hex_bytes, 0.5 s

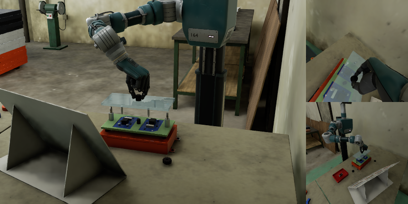R -52 448 1199, 0 100 -1, 96 0 -28, 7, tips 15 31 124, 16 60 125, 7 45 63, -10 42 56, -20 38 54. Base. Camera 624, 0 37 93, 100 0 0

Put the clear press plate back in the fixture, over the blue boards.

7FB7F789D8077FA801FFF800800800800800800800800800800800800800800800800800800
